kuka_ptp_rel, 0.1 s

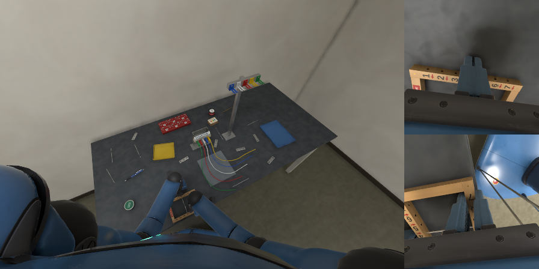R joints -54 4 68 0 -72 -69, 288 66 16, 0 0 -100, -84 -54 0, 14. L joints -6 -6 79 0 -72 -141, 368 184 16, 0 0 -100, 54 -84 0, 2. Torso joints 831. Base. Camera 103 10 988, 60 8 -80, 13 -99 0

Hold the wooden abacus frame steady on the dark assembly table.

R: GRIP(0.2)
L: PTP_REL {A1 -0.13, A2 -0.18, A3 0.20, A4 -0.08, A5 0.06, A6 0.13}
L: GRIP(0.4)
